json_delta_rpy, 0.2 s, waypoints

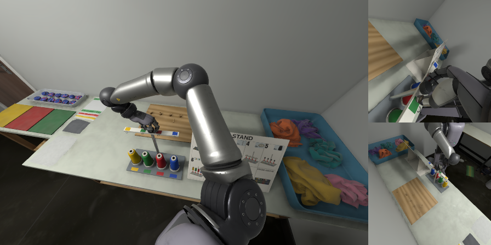R 463 -195 273, 0 0 -100, -80 -59 0, 38, tips 13 14 105, 20 64 106, 5 65 105, -9 34 55. Base. Head -45 49. Camera 107 -56 714, 46 -47 -75, -71 -70 0

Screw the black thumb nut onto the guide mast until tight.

{"arm": {"position": {"x": -0.5, "y": -0.8, "z": 1.0}, "rotation": {"roll": 0.1, "pitch": 0.0, "yaw": 36.0}, "thumb": {"thumb_x": 0.5, "thumb_y": -0.2, "thumb_z": 0.0}, "index": {"index_x": 0.0, "index_y": -0.2, "index_z": 0.0}, "middle": {"middle_x": -0.5, "middle_y": 0.3, "middle_z": 0.0}, "ring": {"ring_x": 0.0, "ring_y": 0.0, "ring_z": 0.1}}, "base": {"forward": -0.1, "left": 0.2, "turn_left": 0.0}}
